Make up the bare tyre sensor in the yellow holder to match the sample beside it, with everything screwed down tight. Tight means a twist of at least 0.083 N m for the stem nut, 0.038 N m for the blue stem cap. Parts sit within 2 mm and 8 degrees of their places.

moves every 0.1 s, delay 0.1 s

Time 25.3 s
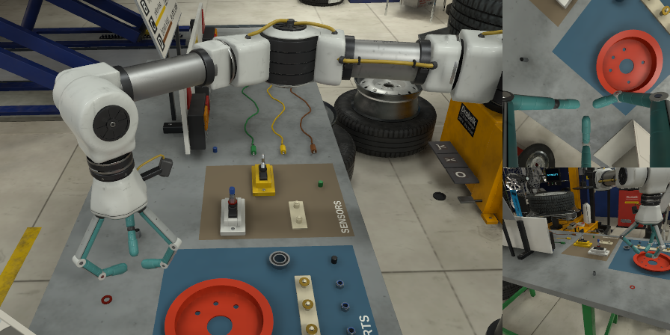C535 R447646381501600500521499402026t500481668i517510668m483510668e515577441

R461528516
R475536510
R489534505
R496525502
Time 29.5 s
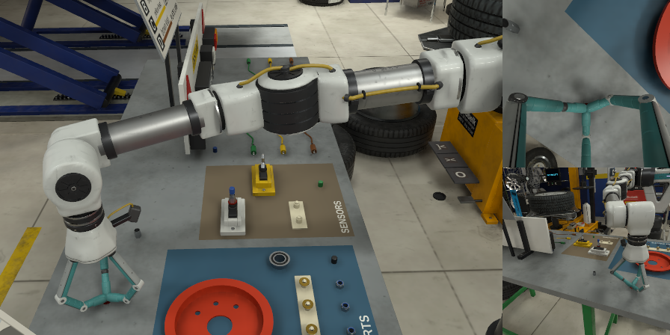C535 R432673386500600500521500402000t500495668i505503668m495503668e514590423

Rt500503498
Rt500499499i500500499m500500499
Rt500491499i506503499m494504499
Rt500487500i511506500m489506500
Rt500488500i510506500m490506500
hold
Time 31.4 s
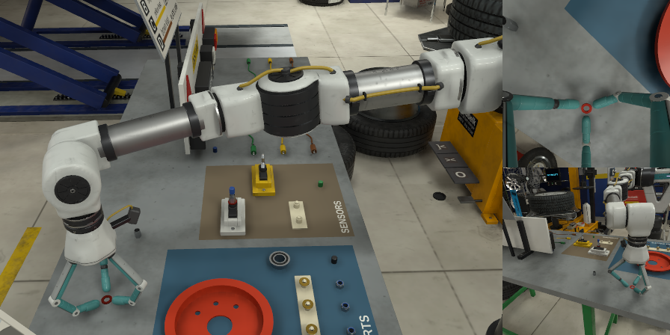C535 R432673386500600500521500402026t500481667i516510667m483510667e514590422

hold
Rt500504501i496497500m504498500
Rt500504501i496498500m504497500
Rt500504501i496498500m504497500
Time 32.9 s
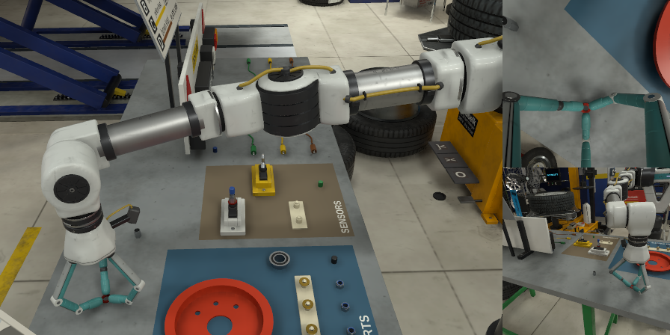C535 R432672385500600500521500402012t500488667i511506667m489506667e514590422

R502483500
R502476500
R502463500
R504451501
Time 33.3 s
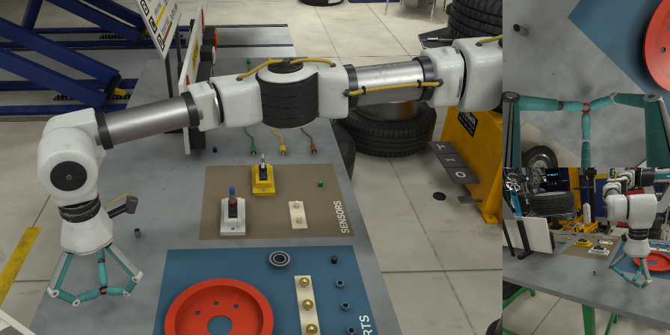C535 R432666385500600500521500402012t500488667i511506667m489506667e513587423

R510445509
R519448519
R529460534
R537474544
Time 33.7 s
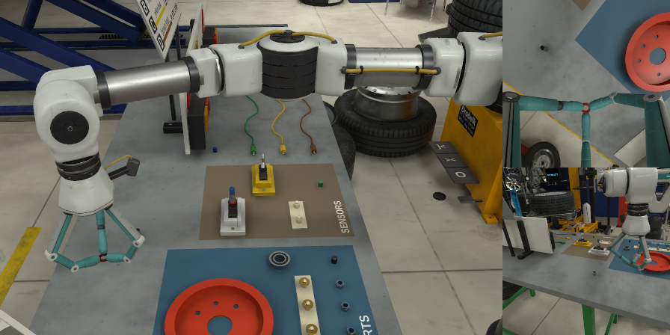C535 R436648390499600500521501402012t500488667i511506667m489506667e513578432

R542486549
R543493550
R544497550
R544499551
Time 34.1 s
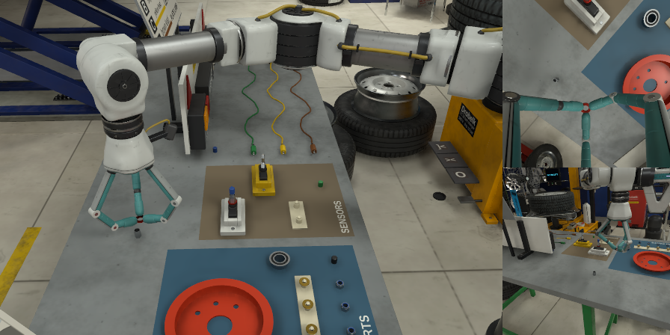C535 R450643407499600500521500402012t500488667i511506667m489506667e520576459

R544499551
R543499551
R543499550
R543499550
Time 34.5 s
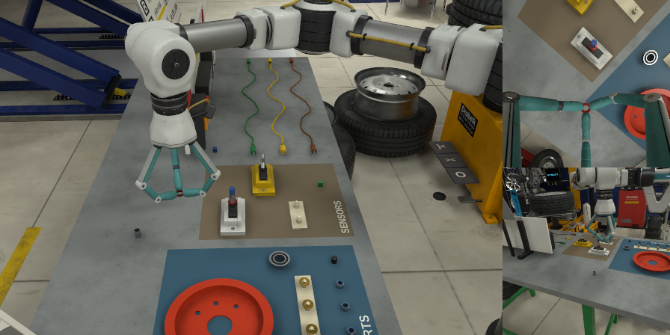C535 R465643425499600500521500402012t500488667i511506667m489506667e531577481

R543498550
R543498551
R543499551
R543499551
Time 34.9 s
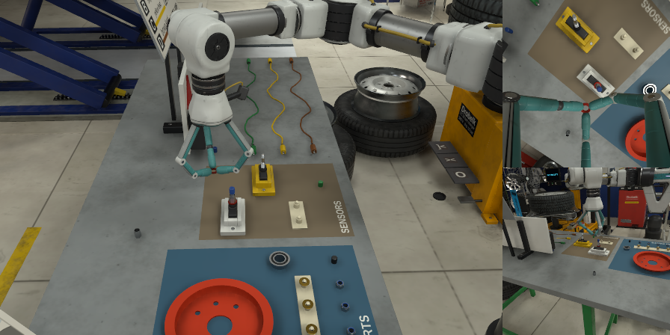C535 R480643443499600500521500402012t500488667i511506667m489506667e547578498

R543500550
R543501549
R541504547
R537507543
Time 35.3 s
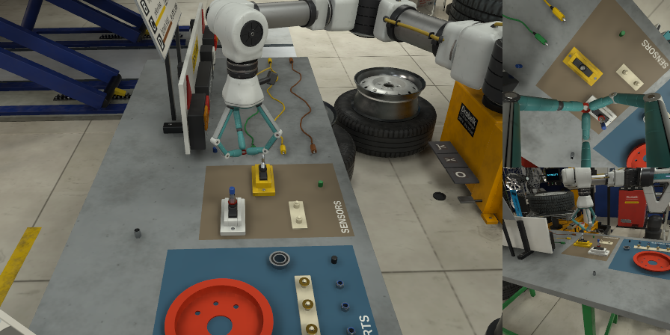C535 R495644461499600500521500402012t500488667i511506667m489506667e566578511

R526510530
R516512517
R506509506
hold
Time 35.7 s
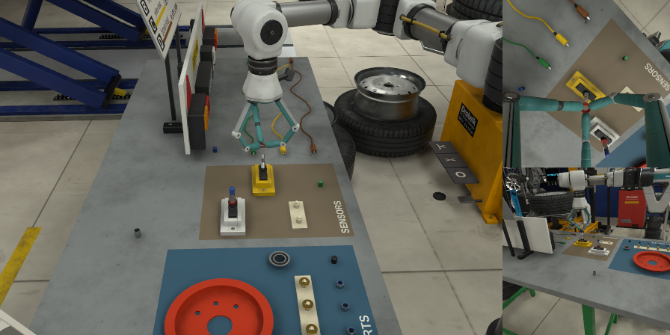C535 R503648472500600500521500402012t500488667i511506667m489506667e580579516

hold
R501499499
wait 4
R500499498t500503498i495498498m505498498
hold
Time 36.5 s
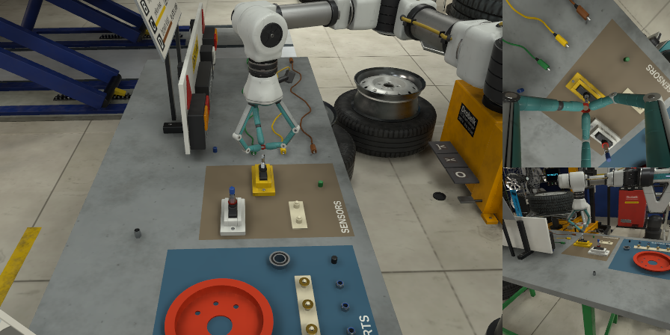C535 R504649472500600500521500402012t500488667i511506667m489506667e581580517

hold
hold
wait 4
R503503500
R504508500
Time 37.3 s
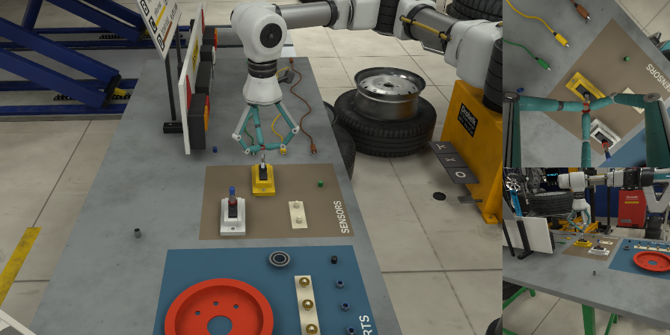C535 R503649472500600500521500402012t500488666i511506668m489506668e580580516

R504511500
R502512499
R501511499
R501511499
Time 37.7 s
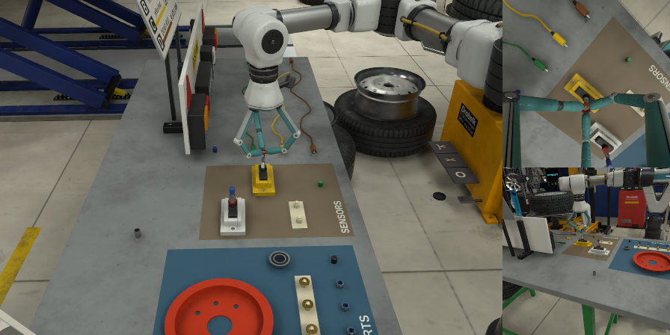C535 R504653472500600500521500402012t500488666i511506668m489506668e581580517

R501511499
R501511499
R501511499
R501511499
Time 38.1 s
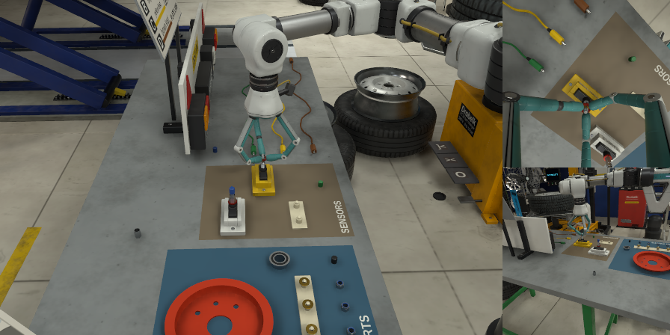C535 R504657472500600500521500402012t500488666i511506668m489506668e581581517

R501510499
R501509499e500499500
R501505499
R501502499
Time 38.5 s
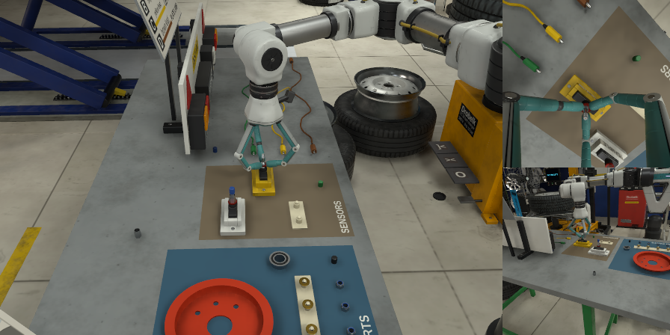C535 R504661472500600500521500402012t500488666i511506668m489506668e581582517

hold
hold
Rt500502499i496498498m504498498
Rt500501500i499499500m501499500
Rt500499500i501500500m499500500
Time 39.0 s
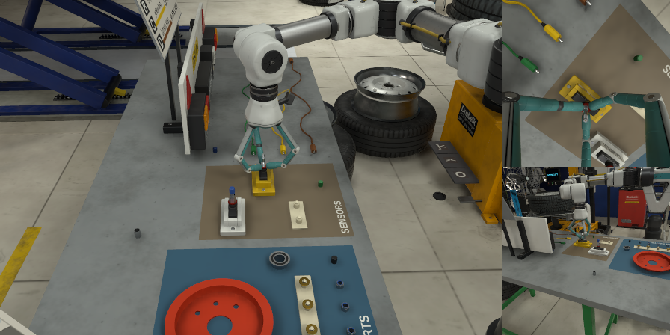C535 R504662472500600500521500402012t500488666i511506668m489506668e581581517

R501498499t500498500i501501500m499501500
R501496499t500498500i502502500m498501500
R501494499t500495500i505503500m496503500
R501492499t500496501
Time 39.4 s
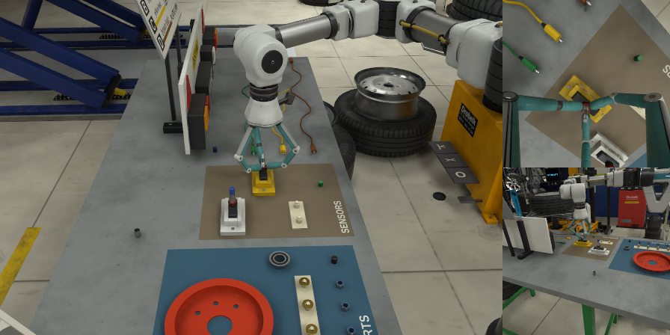C535 R504662472500600500521500402015t500486666i512507668m488507668e581581517

R501492499t500497501
R501494499
hold
Rt500499500
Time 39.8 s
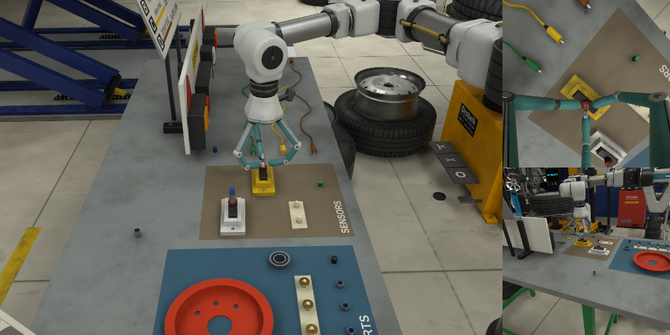C535 R504660472500600500521500402024t500482667i516509668m484509668e581581517

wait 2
R501492499
R500484498500499500500
R496471495500498500500
R489462490500494500500
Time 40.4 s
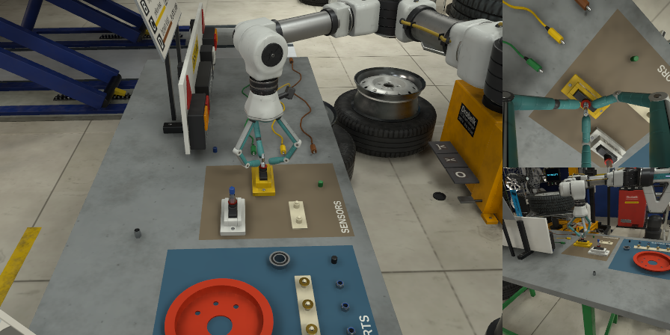C535 R504658472500600500521500402024t500481667i516509668m484509668e581581517

R475463481500481500500
R464470473500467500500i499500500
R454481467500453500500e448494476
R451489464500445500500
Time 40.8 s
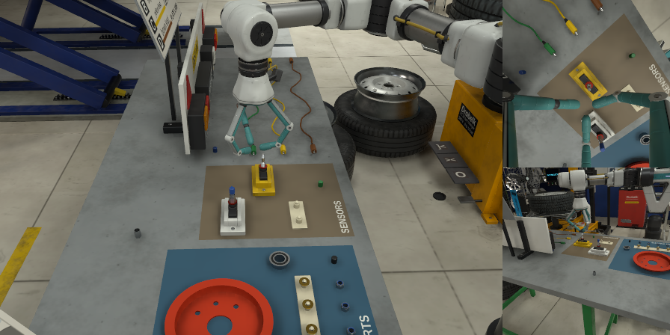C535 R497646467500600500540500408024t500481667i516509668m484509668e572579513

R450494463500441501500
R450496463500440501500
R450498463500440501500
R450499463500440501500
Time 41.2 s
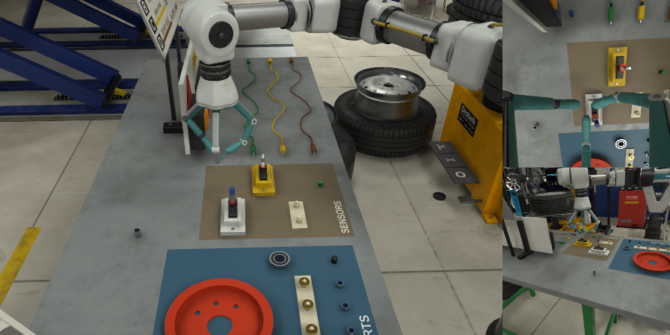C535 R479643455501600499589499455024t500481667i516509668m484509668e553577503

R450499463500440502500
R450499463500440502500e459497455
R450501463500440502500e459497450
R450504463500441501500
